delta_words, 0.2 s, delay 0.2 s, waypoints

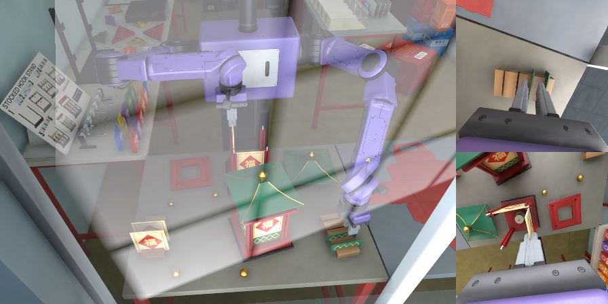R -13 694 865, 0 100 2, -100 0 -5, 2. L 342 897 588, 11 99 2, 18 0 -98, 20. Base. Camera 971, -3 69 72, 100 4 0

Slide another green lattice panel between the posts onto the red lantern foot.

R down 64 away 2 tipaway 0 close 2 L down 25 B500500500
